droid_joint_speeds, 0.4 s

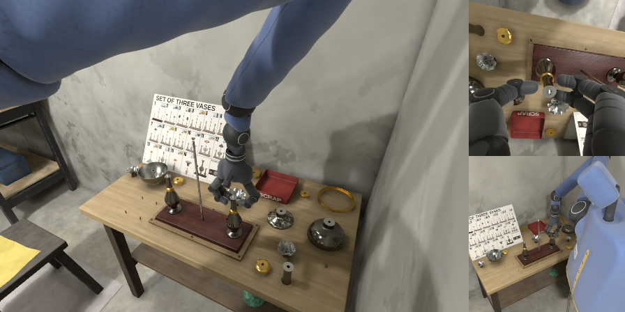R joints 55 123 -103 122 -41 -4 54, 149 -760 891, 5 2 -100, 86 50 6, 29, tips 0 -26 158, 15 25 159, -15 25 160. Torso joints 806. Base. Camera -375 -378 1493, 67 -50 -54, -61 -79 -2

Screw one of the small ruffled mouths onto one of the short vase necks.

[-0.02, 0.05, -0.03, 0.10, 0.04, -0.05, -0.03, 0.65, 0.000, -0.033, 0.017, 0.000, 0.043, 0.030, 0.000, 0.043, 0.030, 0.000, 0.000, 0.000, 0.000]
